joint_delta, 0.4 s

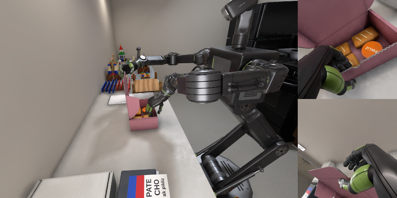R joints 74 56 -70 88 140 -30 21, 589 -149 1090, -4 97 -22, 100 5 3, 28, tips 15 25 125, 21 68 125, 4 68 125, -12 69 122, -27 71 109. L joints 97 23 -107 118 50 -75 109, 446 4 890, 0 -14 -99, -100 -3 1, 28, tips 15 -25 124, 21 -68 125, 4 -68 125, -13 -69 121, -28 -71 109. Torso joints 375. Base. Camera 518 688 1312, -6 -90 -44, -99 9 -5

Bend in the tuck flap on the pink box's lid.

R500500500500500500499500t500500500i500500500m500499500r500500500l500500500 L501502501500501501498500t500500500i500500500m500500500r500500500l500500500 B500500500
